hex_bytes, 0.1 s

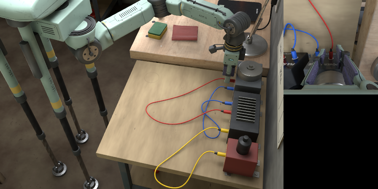R 278 897 903, 0 100 0, 28 0 96, 31. Base. Camera 968, -6 74 68, 100 8 0

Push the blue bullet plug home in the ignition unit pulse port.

835803797800800800BD0800800800
